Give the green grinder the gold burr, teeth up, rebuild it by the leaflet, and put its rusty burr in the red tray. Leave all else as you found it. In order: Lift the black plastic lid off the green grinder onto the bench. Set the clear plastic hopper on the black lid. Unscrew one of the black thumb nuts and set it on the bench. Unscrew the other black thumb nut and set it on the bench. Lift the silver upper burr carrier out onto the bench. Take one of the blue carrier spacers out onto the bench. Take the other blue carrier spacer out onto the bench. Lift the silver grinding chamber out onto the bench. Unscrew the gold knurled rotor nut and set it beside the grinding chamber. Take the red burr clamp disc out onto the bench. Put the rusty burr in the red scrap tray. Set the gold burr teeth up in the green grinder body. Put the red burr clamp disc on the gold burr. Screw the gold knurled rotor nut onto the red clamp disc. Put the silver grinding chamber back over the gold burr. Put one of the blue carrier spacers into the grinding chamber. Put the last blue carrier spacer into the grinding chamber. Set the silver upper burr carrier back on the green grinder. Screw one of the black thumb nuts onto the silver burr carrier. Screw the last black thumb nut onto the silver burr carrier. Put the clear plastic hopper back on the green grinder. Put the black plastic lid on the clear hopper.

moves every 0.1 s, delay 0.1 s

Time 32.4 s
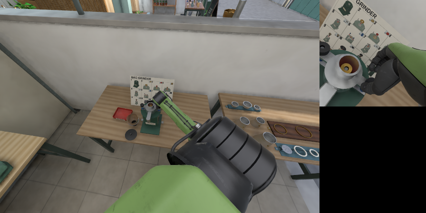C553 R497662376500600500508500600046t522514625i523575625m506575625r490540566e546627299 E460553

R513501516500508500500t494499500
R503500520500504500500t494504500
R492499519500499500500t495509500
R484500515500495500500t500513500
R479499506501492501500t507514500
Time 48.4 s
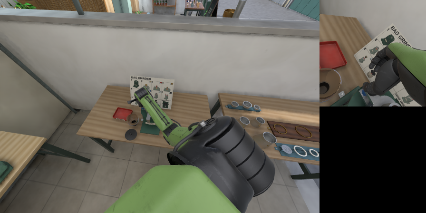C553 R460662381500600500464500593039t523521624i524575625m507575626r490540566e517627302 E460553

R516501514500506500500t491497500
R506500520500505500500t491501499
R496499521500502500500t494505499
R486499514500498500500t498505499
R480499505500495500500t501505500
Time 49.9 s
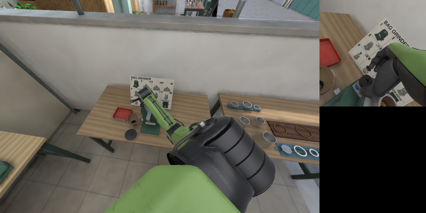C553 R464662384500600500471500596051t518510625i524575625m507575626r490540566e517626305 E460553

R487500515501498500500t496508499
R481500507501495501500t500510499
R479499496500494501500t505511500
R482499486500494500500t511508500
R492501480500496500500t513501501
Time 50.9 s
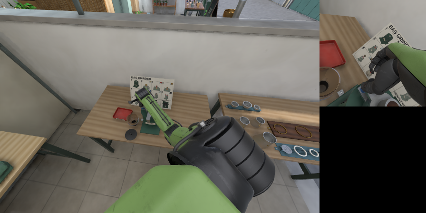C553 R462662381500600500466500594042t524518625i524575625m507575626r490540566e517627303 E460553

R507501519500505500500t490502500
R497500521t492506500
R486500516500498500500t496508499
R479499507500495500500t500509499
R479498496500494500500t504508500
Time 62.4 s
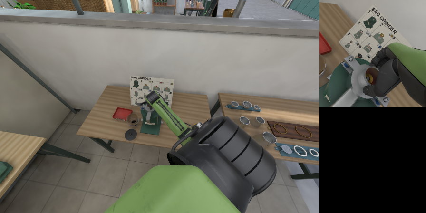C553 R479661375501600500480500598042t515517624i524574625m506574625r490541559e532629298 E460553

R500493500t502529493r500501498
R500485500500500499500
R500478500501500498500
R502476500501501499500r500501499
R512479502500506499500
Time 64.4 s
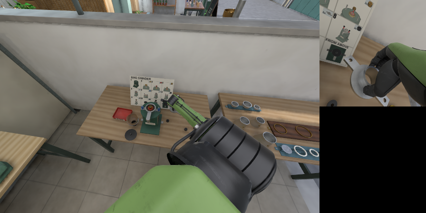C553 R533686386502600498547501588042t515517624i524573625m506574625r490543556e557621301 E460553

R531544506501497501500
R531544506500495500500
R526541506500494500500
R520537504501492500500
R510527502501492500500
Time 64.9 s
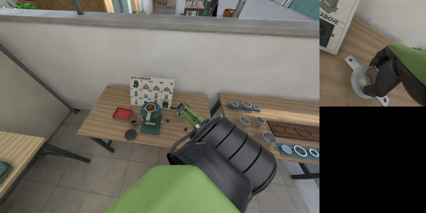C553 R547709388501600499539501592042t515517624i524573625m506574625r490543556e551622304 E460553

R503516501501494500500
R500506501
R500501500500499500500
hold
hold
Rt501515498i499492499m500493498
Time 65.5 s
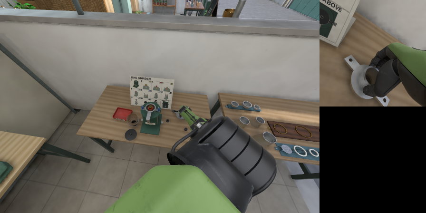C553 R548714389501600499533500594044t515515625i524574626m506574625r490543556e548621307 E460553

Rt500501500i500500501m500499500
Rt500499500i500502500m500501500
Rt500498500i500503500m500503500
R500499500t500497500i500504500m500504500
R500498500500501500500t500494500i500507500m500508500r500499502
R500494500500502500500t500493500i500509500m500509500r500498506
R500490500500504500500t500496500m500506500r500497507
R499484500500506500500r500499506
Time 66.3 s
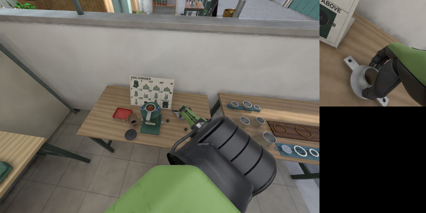C553 R549712389501600499536500593061t515508625i524584626m506584625r490541560e550621306 E460553

R498479498500508500500t500505500i500497500m500495500r500499504
R490471497500508500500t500512500i500490500m500488500r500500503
R482465494500508500500m500488500
R474462492500506500500t500510500i500490500m500495500
R470462490t500503500m500496500
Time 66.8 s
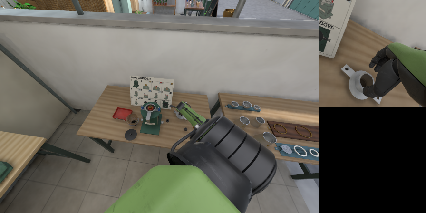C553 R543697387501600499548500588042t515518625i524576626m506574626r490540566e558621301 E460553

R467463490500500500500t500503500
R466464490500497500500t500504499i499496499m500496499r500500499
R465466489500494500500t500502500i500499500m500499500r501500500
R463468488500492500500r501500500
R461469488500489500500i500501500r500500501
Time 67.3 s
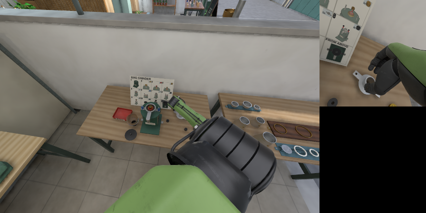C553 R526677382501600500544500590032t515523624i524570626m506570625r490540566e559621299 E460553

R460470488500487500500r499500500
R459472488500486500500
R459472488500485500500
R461475488500485500500
R465479489500486500500
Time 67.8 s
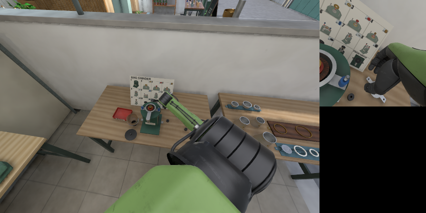C553 R505661375500600500520500598033t515523625i524570626m506571626r490540566e551625299 E460553

R475492492500489500500
R485507495500492501500
R493520497500494501500
R498527499500494500500t500506500i500495500m500495500
R500525500500495500500i500494500
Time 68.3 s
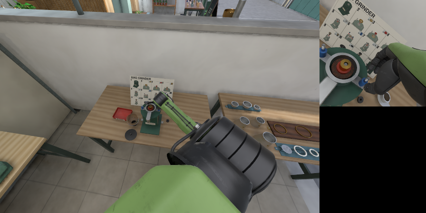C553 R496663373500600500503500600033t515523625i524570626m506570626r490540566e547628295 E460553

R500519500500497500500t500506500i500494500m500494500
R499510499500498500500t500506500i500494500m500494500
Rt500505500i500494500m500494500
R500500500t500506500i500494500m500494500
Rt500506500i500495500m500495500
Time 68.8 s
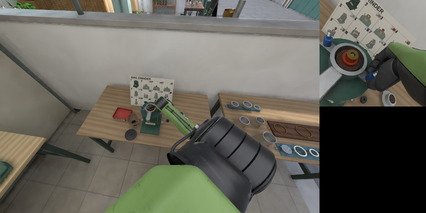C553 R496669372500600500498500600014t515532625i524561626m506560626r490540566e547628294 E460553

Rt501507497i499497498m500498498r500500499
Rt501513495i499494497m500496497r500500497
Rt502517493i498492496m500494496
Rr500500497
Rt501516494i498492497r500500497
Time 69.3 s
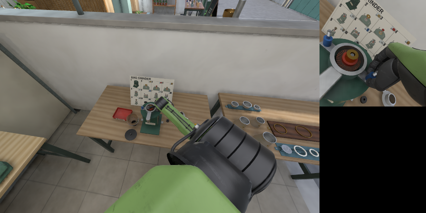C553 R496669373500600500498500600009t516535624i524559625m506558624r490540563e547628294 E460553

Rm500494498
R500498500r500501497
R500489500500502500500
R500480500500504500500r500501497
R500474501500505500500
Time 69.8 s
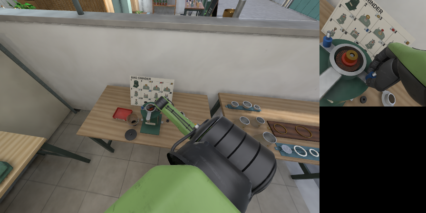C553 R496666372500600500500500600009t516535624i524559625m506558625r490541559e547628295 E460553

R501472500500506500500
R504478500500507500500r500501498
R509487500500507500500
R519503499500508500500
R527518497500509499500
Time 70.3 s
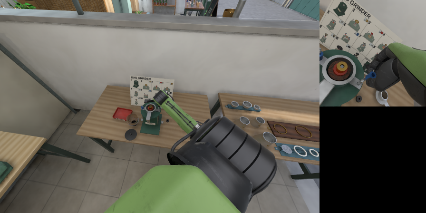C553 R498656372499600501512499599009t516535624i524559625m506558625r490543556e550626298 E460553

R530530494500506499500
R527536491500501500500
R518541487500494500500
R509543484500487500500
R503545482500484500500
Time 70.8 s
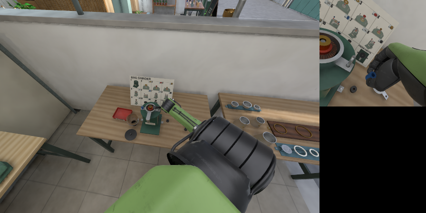C553 R511674368500600500512500599009t516535624i524559625m506558625r490543556e561625288 E460553

R502545481500484500500
R502546481500485500500
R501546481501486500500
R501546481501487500500
R501545481500489500500
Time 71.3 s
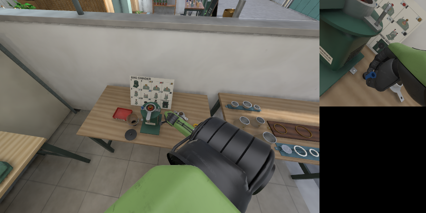C553 R512699358500600500484500599009t516535624i524559625m506558625r490543556e560628278 E460553

R501542485500492500500
R500536490500495501500
R500526495500497501500
R500517498500498500500t500515495r500501500
R500508500
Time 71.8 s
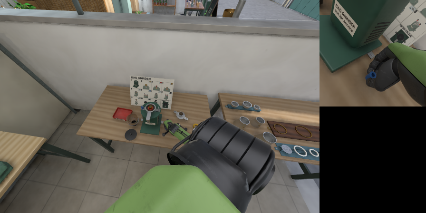C553 R513718352500600501473499596009t516535624i524559625m506558625r490543556e553631276 E460553

hold
hold
hold
Rt500508498i499496499m500497499
Rt501500500i500499500m500499500
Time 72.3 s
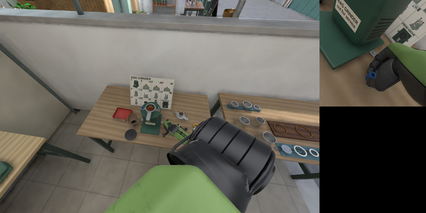C553 R512719352500600501472500596009t515535624i524559625m506558625r490543556e553631276 E460553

Rt500499500i500502500m500502500
R500499500t500498500i500503500m500503500
Rt499497500i500504500m500504500
R500497500t500501500i500499500m500499500
R500489500500501500500t500493500i500507500m500508500r500499502
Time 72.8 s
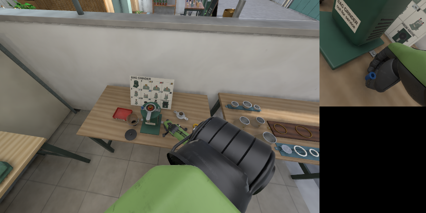C553 R512719352500600501472500596016t516531624i524563625m506561625r490543556e553631276 E460553

R500480499t500492500i500507500m500509500r500499505
R497468498500502500500i500507500r500499505
R493459497500502500500r500499505
R488453496500502500500r500499505
R485449495500502500500r500498504
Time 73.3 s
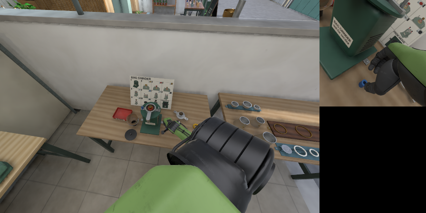C553 R510700351500600501475499597032t515524624i524570625m506570625r490541563e561628274 E460553

R484448495500503500500t500499500
R484449495500504500500r500499501
R482450496500504500500
R479451499500503500500
R473455506
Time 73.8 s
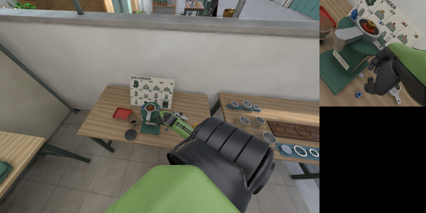C553 R501672349500600501481499598033t515523624i524570625m506570625r490540566e562627277 E460553

R467460513
R462468521499498500500
R460477528499496500500
R459486532500495500500
R459492534500494500500
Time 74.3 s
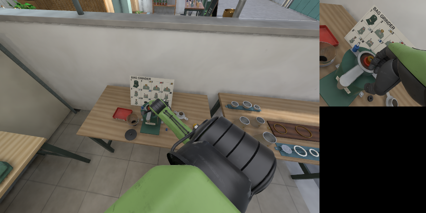C553 R481657362500600500477500597033t515523624i524570625m506570625r490540566e538632289 E460553

R460495535500493500500
R463496533500493500500
R471502525501495500500
R480510517501496501500
R491522509501497500500
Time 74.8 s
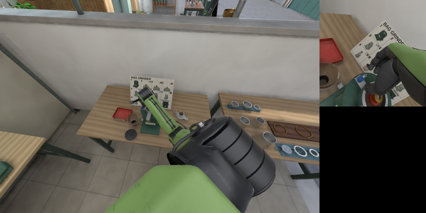C553 R464658377500600500467500594033t515523624i524570625m506570625r490540566e519628300 E460553

R498529503500498500500t500504500i500496500m500496500
R501527500500499500500t500505500i500495500m500495500
R500520499501499501500i500495500m500495500
R500511499t500504500i500495500m500495500
Rt500504500i500495500m500495500
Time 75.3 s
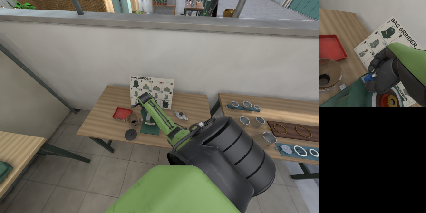C553 R463669377500600500464500593022t515528624i524564625m506564625r490540566e519629298 E460553

Ri500495500m500495500
Rt499504500i500495500m500495500
Rt499504500i500495500m500495500
Rt500504500
R500500500t501505499i499498499m500498499
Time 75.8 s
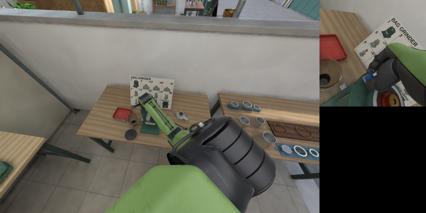C553 R463669378500600500464500593012t515532625i524558626m506558626r490540566e519629298 E460553

Rt501512496i499495498m499495497r500501498
Rt502517494i498493497m499493496r500500497
Ri498492497
R500498500t501510497m500494498r500500497
R500489500i499492498r500500497
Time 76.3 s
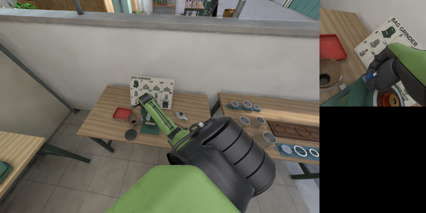C553 R463669378500600500464500593009t515534624i523558625m506558625r490540562e519629298 E460553

R500480500500501500500
R500474500t501511497i499493498r500501497
R500472500500502500500
R504476497499503500500
R509483492499503500500r500501498
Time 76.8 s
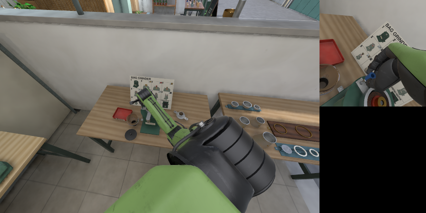C553 R464657377500600500467500595009t515534624i524557626m506557625r490541558e519628301 E460553

R519495484500503500500
R529506476500505500500
R536512471500506500500t502512496r500501499
R538514468500506500500
R538516469500505500500t502513496i498493497m500494497
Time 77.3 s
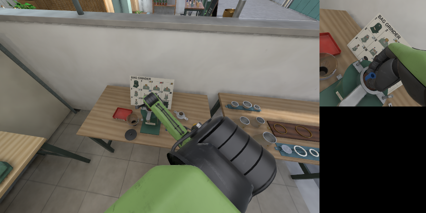C553 R479659364499600501476499597009t515534624i524557626m506557625r490543556e536632290 E460553

R537520470500504499500t502515495i498492497m500493497
R534524471t501513496m500494497
R532529472500500500500t501511497i499493498m500495498
R530533475500498500500
R528538477500496500500
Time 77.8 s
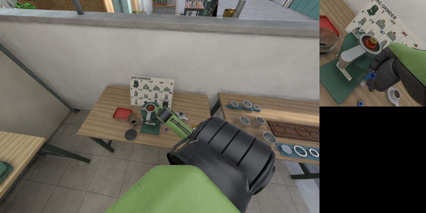C553 R497673349500600501478499598009t515534624i524557626m506557625r490543556e559629276 E460553

R524542480500494500500
R521543482500493500500
R521544482500494500500
R520545483500494500500
R520545483500494500500
